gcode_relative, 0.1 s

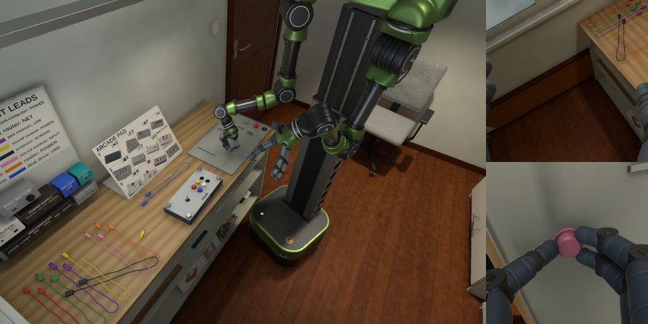R 312 -329 65, -1 -1 -100, 25 -97 1, 14, tips 0 -16 145, 12 16 146, -12 15 147. L 597 165 522, 85 5 -53, -16 -93 -34, 126, tips 0 75 145, 12 -75 147, -12 -74 146. Base. Camera 1092 574 1184, -49 -50 -72, -76 65 7

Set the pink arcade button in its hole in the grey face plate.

T1 G91 G1 X19.7 Y14.6 Z3.0 A0.1 B-0.2 C-0.7 S0.0
